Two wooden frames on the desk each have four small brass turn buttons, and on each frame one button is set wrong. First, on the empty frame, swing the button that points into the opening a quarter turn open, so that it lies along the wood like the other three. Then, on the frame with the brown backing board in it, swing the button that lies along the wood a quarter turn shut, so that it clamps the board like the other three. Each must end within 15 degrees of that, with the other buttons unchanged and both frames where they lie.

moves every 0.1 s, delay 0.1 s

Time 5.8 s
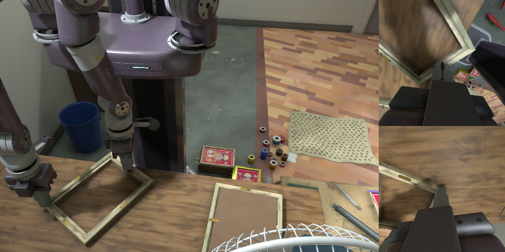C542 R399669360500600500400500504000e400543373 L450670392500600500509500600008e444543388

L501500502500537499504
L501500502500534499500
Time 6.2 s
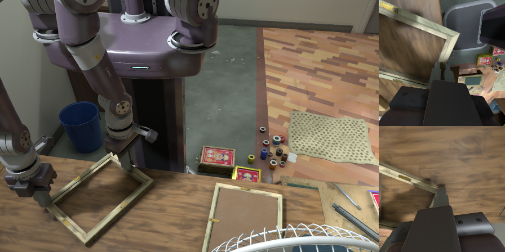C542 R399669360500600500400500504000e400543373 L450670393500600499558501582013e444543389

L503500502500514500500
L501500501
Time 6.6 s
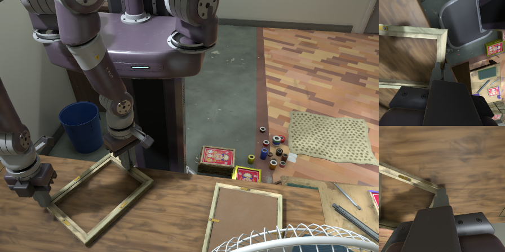C542 R399669360500600500400500504000e400543373 L450670393500600499571501571010e444543389

hold
hold
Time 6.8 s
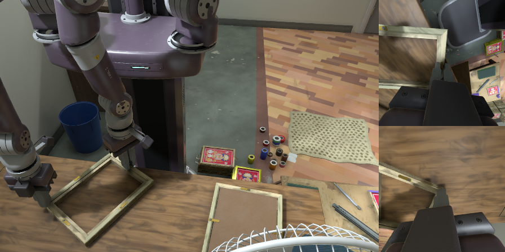C542 R399669360500600500400500504000e400543373 L450670393500600500571500571010e444543389

L501499501500497500507
R501503501 L501497501500495500500
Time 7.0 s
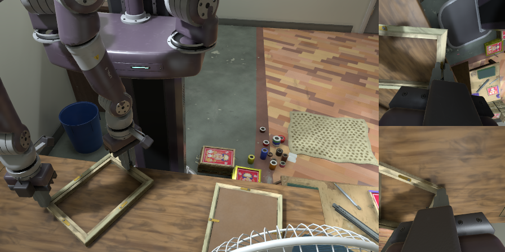C542 R399669360500600500400500504000e400543373 L450670393500600500570500571010e444543389

R502495500 L502490500
R508485499 L504483496500498500500
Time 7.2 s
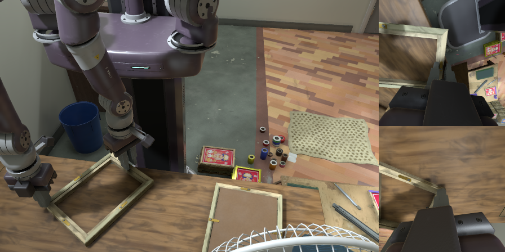C542 R399669360500600500400500504000e401543373 L450669393500600500568500574017e445541389

R529476493498498500500 L517479484500496500500
R551475489495496500500 L532478473500493500500
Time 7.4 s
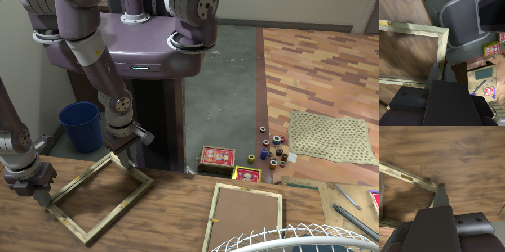C542 R402665359500600500400500504000e405538374 L451665391500600500567500575017e449536386

R562480487495496499500 L541482468500492500500
R564485486495496498500 L544486468500492499500
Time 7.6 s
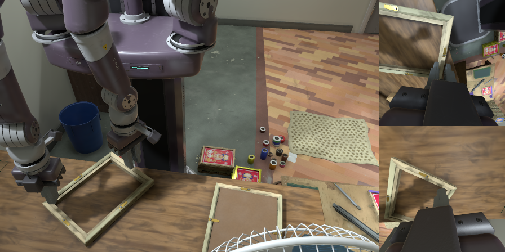C542 R414660356500600495400500501000e415535377 L459660385500600500562500578017e459532380

R563489486495495497500 L545490471500492499500
R564492486495495497500 L547492474500491499500
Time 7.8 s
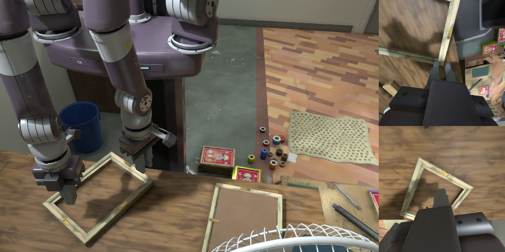C542 R427657353502600492400501498000e423534379 L468657378500600501558499582017e470529375

R564495487496496497500 L549495479500491498500
R566496486496495496500 L552497482500491498500
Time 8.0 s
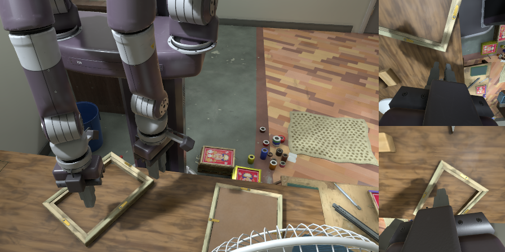C542 R441656349504599489400503494000e431535381 L478656373500600501552499585017e481528371

R565498486496495495500 L553499486500491499500
R565499485495495495500 L554501491500490499500
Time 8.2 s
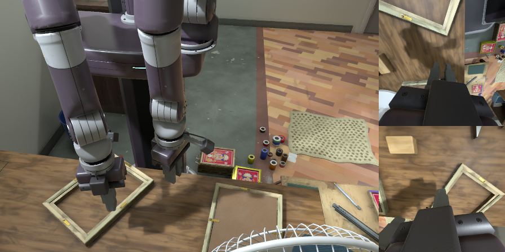C542 R455655346507599486401505490000e438537383 L489656369500600502547498588017e492528369

R565501486495495495500 L553503496500490499500
R564502486496495495500 L553505500499491499500
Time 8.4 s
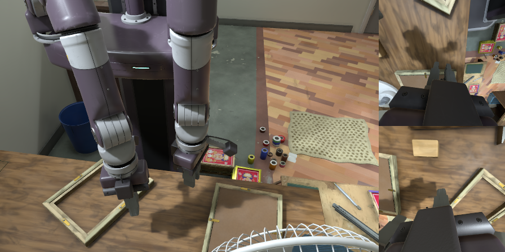C542 R468656343510598483401508487000e445542384 L501656367500600502540498592017e503528369

R564504487496496495500 L553507504499492499500
R562507487496496495500 L551510508500492499500
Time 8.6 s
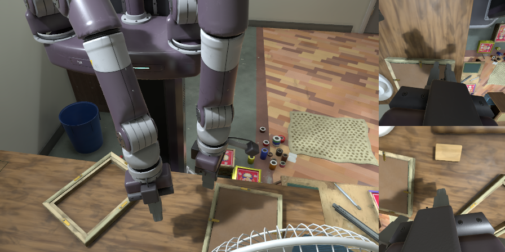C542 R482656339513597481402510483000e450548386 L513657367500600502534498594017e514530370

R555510488496496495500 L544512510500493499500
R547512490497496496500 L536514510500494498500
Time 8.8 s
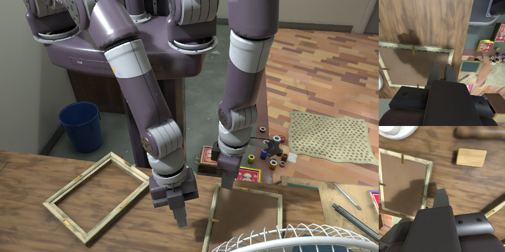C542 R495658336516596479403512480000e455556387 L523659368499600502529498596017e524532371

R532514493498497497500 L524515508500496498500
R518514496498498497500 L513514505500498499500
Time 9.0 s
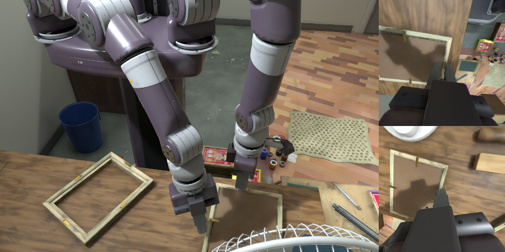C542 R504661334519596478403514478000e457565388 L530662370500600502525498597017e529535371

R508508499 L504508503
R502502500
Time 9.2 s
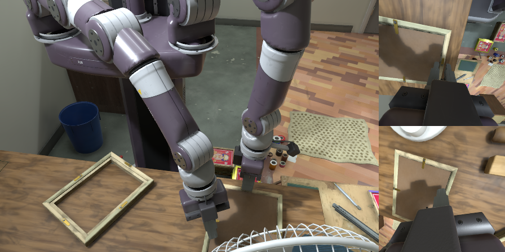C542 R507664334520595478404515476000e457569389 L533665371500600502524498597017e531538371

hold
hold
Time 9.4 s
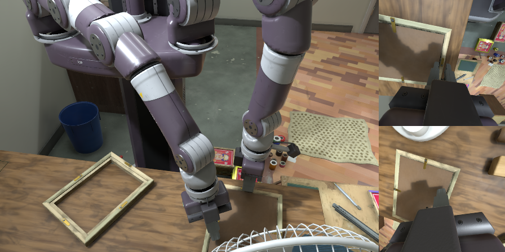C542 R508664333521595477404515476000e457569389 L532665371500600502524498597017e531538371

hold
hold
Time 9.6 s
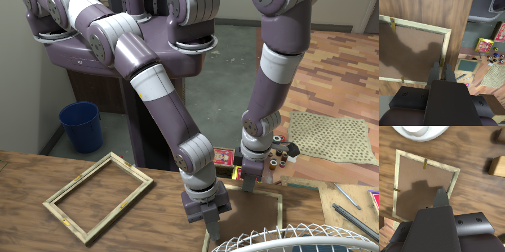C542 R508664333521595477404516476000e457569389 L532665371500600502524498597017e531538371

R498499501
hold
hold
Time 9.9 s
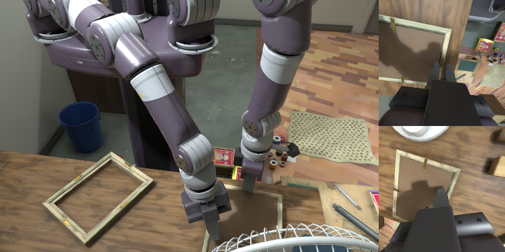C542 R508664333521595477404516476000e457569389 L532665371500600502524498597017e531538371

L499499501
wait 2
R499501499 L499501501
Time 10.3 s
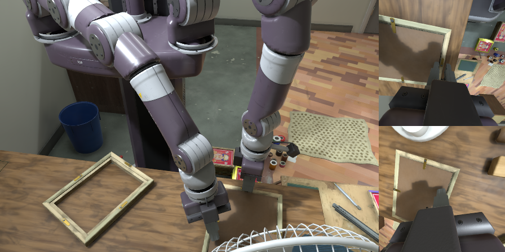C542 R508664333521595477404516476000e457569389 L532665371500600502524498597017e531538371

R498502497 L499503502500499500500
R498504497 L499504502
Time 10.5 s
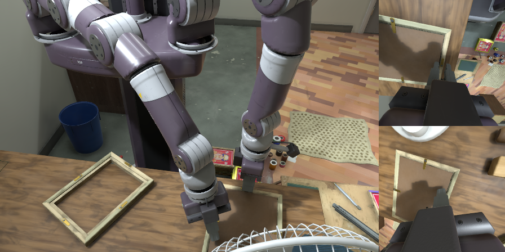C542 R507665333521595477404515476000e457571388 L532666371500600502524498597017e531539371

R499505497 L499505502
R499505498 L499504502
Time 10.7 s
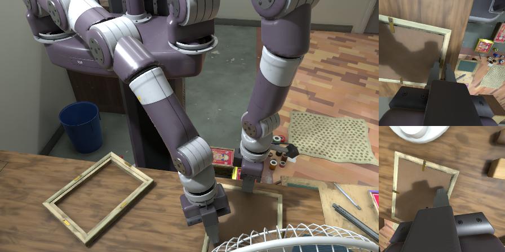C542 R507666332521595477404516476000e456573388 L532667371500600502523498597017e531540371

R499504499 L499503501
R499506500 L499505501
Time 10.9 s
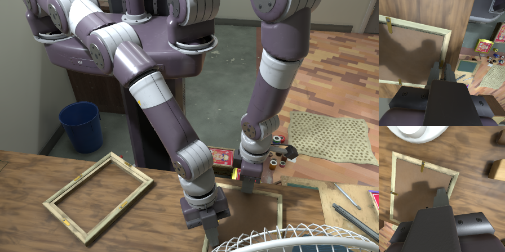C542 R507667331521595477404516476000e456575388 L532668371500600502523498597017e531541370

R499508501 L499506501
R499508501 L500504501
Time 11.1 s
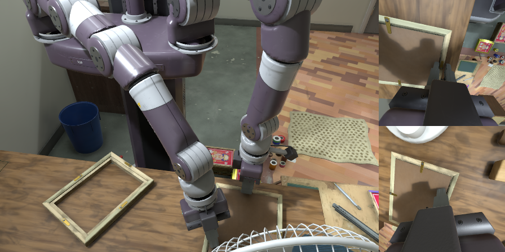C542 R507668331521595477404516476000e456576388 L532669372500600502523498597017e531542370

R499509501
hold
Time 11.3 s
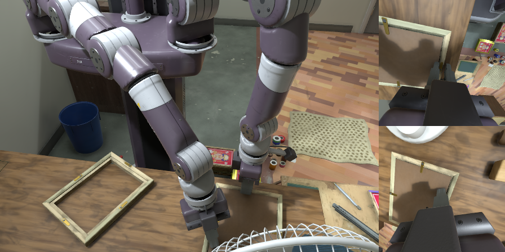C542 R507668331521595477404516476000e456577388 L532670372500600502523498597017e531542370

hold
R499508501 L499501499500500500496
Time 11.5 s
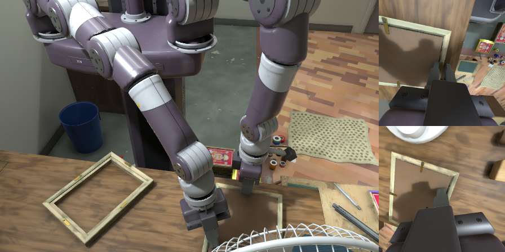C542 R507668331521595477404515476000e456577388 L532670372500600502523498597017e532542370

R499507501 L499501498500500500492
hold
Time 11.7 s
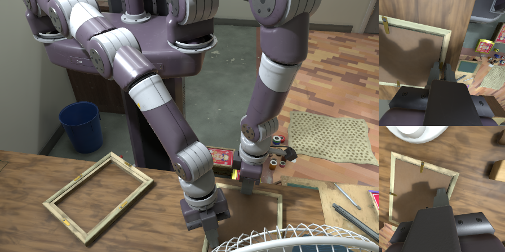C542 R507668331521595477404515476000e456577389 L532670371500600502523498597008e531542370

hold
hold
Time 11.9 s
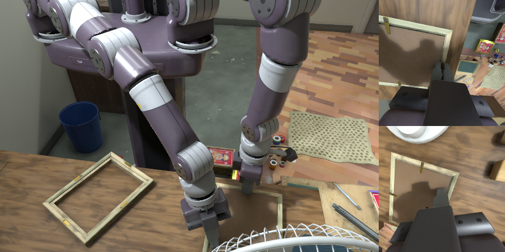C542 R507668331521595477404515476000e456577388 L532670371500600502523498597008e531542370

L499501500499495500500
L499501499498488500500
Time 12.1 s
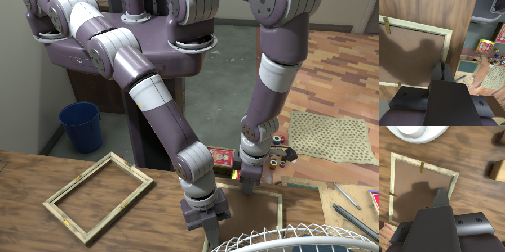C542 R507668331521595477404516476000e456577388 L532670371500600501520499598008e531542371

L499501499498478500500
L499501498499470500500
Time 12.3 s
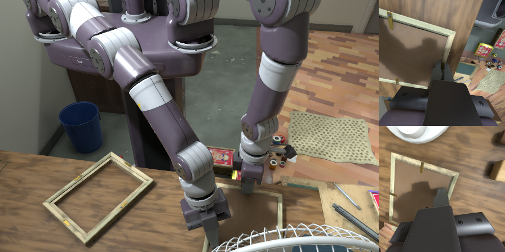C542 R507668331521595477404516476000e456577388 L532670371500600500506500600010e532542371

L499501497500463500500
L500501497500460500500
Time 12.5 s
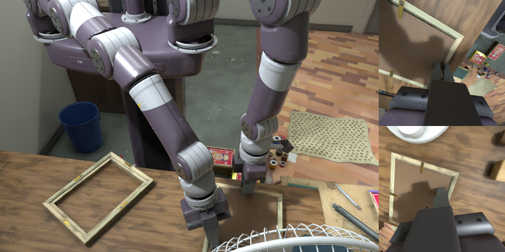C542 R507668331521595477404516476000e456577388 L532670371500600500480500598009e531542371

L501501497500458500500
L501501497500457500500
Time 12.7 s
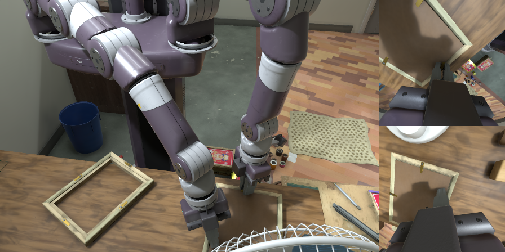C542 R507668331521595477404516476000e456577388 L532670371500600500452500588010e531542371

L501501497499458500500
L502501497499459500500
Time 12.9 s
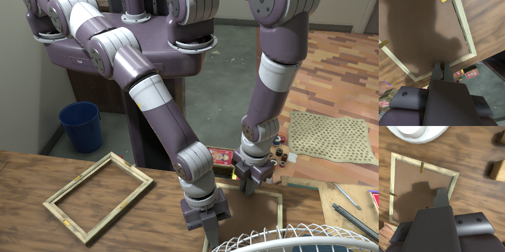C542 R507668331521595477404516476000e456577388 L532670370500600500427500569009e531542371

L502501497500462500500
L502501498500465500500
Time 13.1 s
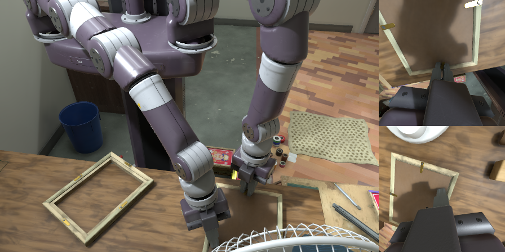C542 R507668331521595477404516476000e456577388 L533670370500600501411499546009e531542371

L502501498499470500500
L502501498499475499500
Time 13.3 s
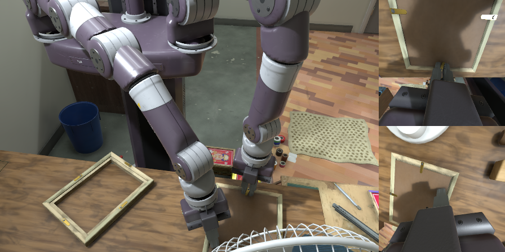C542 R507668331521595477404516476000e456577388 L533670370499600500403499526009e532542371

L501501499500485499500
L501501499
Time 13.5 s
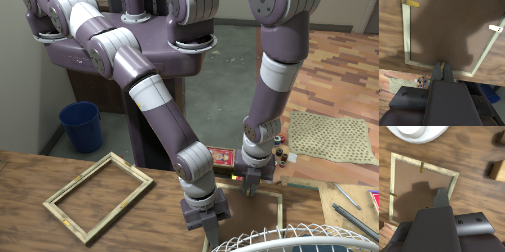C542 R507668331521595477404516476000e456577388 L533670370500600501401500514009e531542371

hold
hold
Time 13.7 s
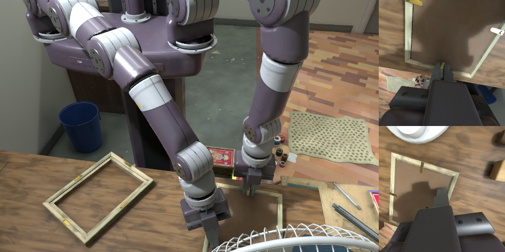C542 R507668331521595477404516476000e456577388 L533670370500600501401500513009e531542371

L501500499499502500508
R498505501 L501498499499504500500
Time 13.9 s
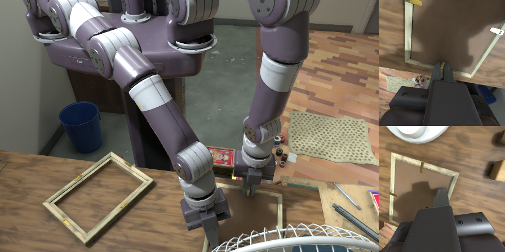C542 R507668331521595477404516476000e456577388 L533670369500600500401500515017e532542371

R498498501 L500491500500503499500
R498488502 L499482500
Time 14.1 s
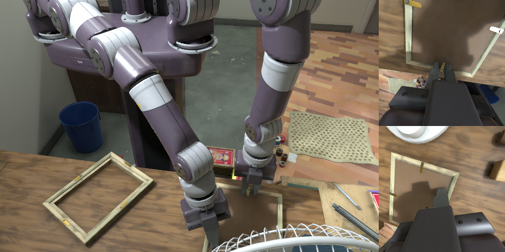C542 R507668331521595477404515476000e456576388 L534669369500600500401500517017e531541372

R495473503 L499472501
R491461506500500500540 L500464503500500500538
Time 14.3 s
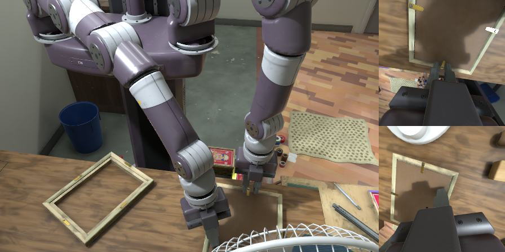C542 R507663331521595477404516476000e456568388 L534663369500600500402500517017e530535373

R487459510500500500540 L501461505
R485461511500500500540e498472501 L501462505500500500540e499465510
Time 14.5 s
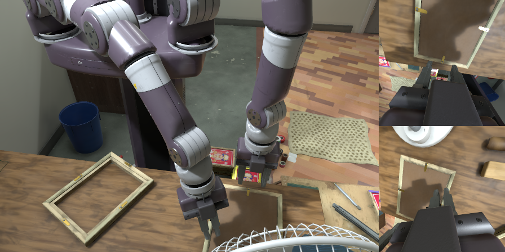C542 R504654333521595477404516476040e456557388 L534655370500600500402500517055e529527377

R484465511500500501540e492488507 L501466505500500500539e500468508
R483469511500500500540e489494511 L502470504e498473512
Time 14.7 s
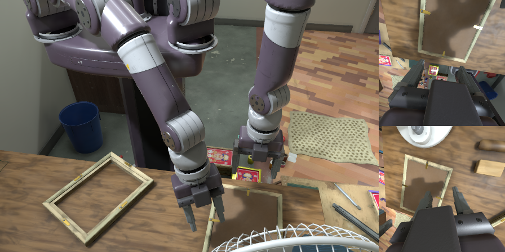C542 R502647335521595477404515476080e452551391 L534647371500600500402500518094e529520378

R485477510500500500514 L502477504
R488484508 L501483504
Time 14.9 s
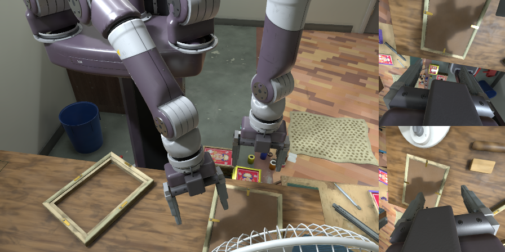C542 R498642337521595477404516476094e449548394 L535642371500600499402500517094e528515381

R494491505 L501491503
hold
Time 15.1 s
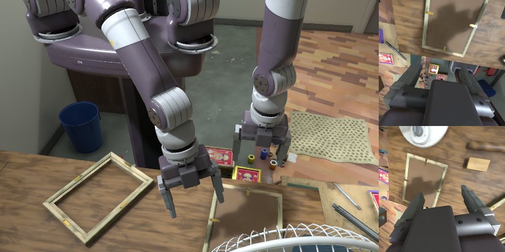C542 R497639338521595477404515476094e448545395 L535640372500600500402500517094e527513383

R499499501
hold
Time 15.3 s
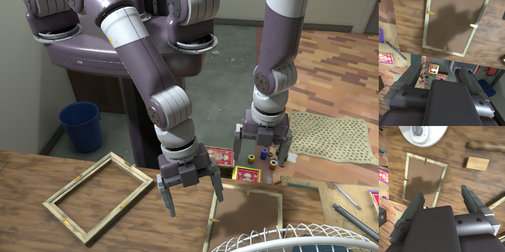C542 R497640338521595477404515476094e448545395 L535640372500600500402500517094e527513383

hold
hold
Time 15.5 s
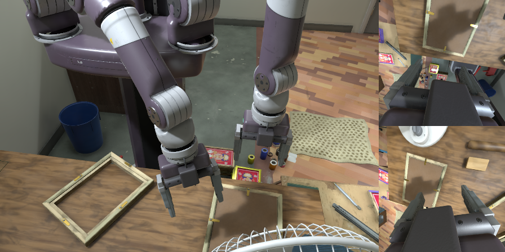C542 R497640338521595477404515476094e448545395 L535640372500600500402500517094e527513383

hold
hold
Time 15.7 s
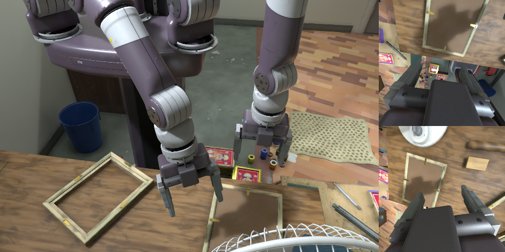C542 R497639338521595477404515476094e448545395 L535640372500600500402500517094e527513383

hold
L499499501
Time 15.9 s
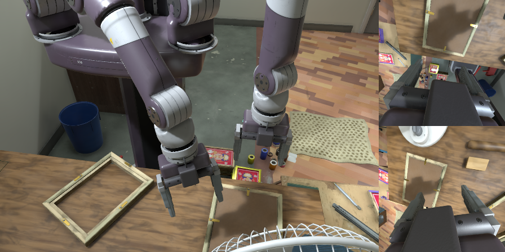C542 R497639338521595477404515476094e448545395 L535640372500600500402500517094e528513383

hold
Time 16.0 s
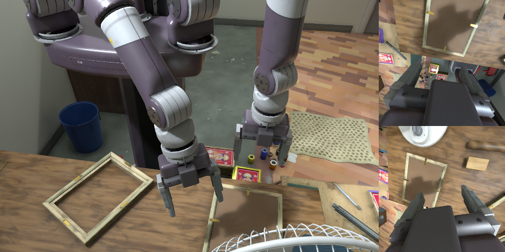C542 R497639338521595477404515476094e448545395 L535640372500600500402500517094e527513383

hold
hold
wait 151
done
